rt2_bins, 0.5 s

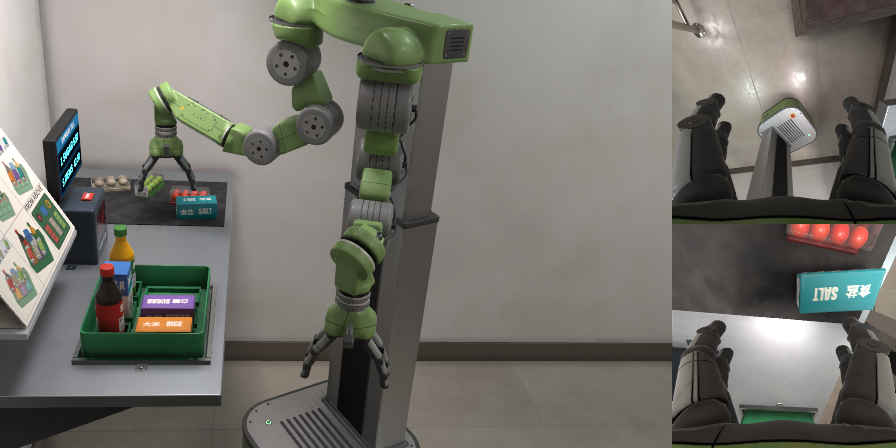R 320 -475 120, 0 1 -100, -94 33 0, 126, tips 18 -73 147, 18 74 147, -18 73 147, -18 -73 146. L 323 487 126, 0 0 -100, 79 -62 0, 126, tips 18 74 147, 18 -74 147, -18 -74 147, -18 74 147. Base. Camera 976 1384 968, -50 -75 -44, -85 52 8

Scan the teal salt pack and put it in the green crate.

0 61 121 106 128 128 133 0 128 128 128 128 128 128 128 128 128 128 128 128 128 128 128 128 128 128 0 128 128 128 128 128 128 128 128 128 128 128 128 128 128 128
